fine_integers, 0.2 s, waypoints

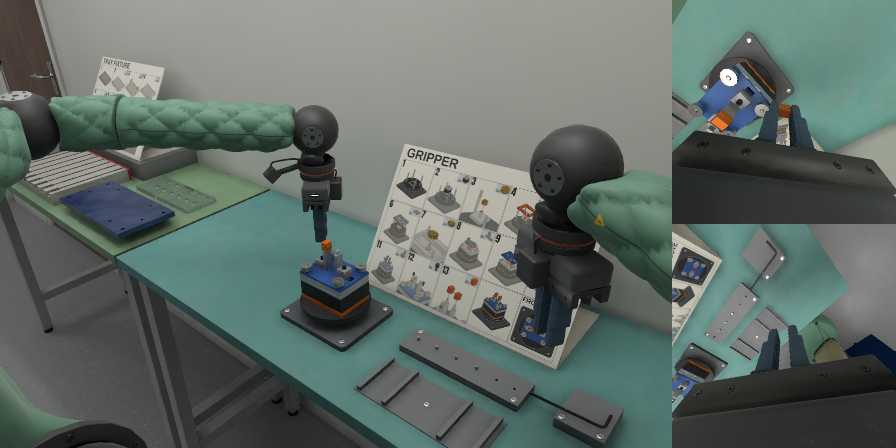R 571 -352 1064, 0 0 -100, -74 -68 0, 14. L 796 98 989, 0 0 -100, 91 41 0, 15. Camera 6 -388 1487, 77 44 -46, 47 -88 -5
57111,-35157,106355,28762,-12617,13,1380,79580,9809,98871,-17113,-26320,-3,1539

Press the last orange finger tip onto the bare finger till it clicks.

57116,-35145,106353,28768,-12609,8,1380,76632,6358,102461,-20877,-23445,-11,6
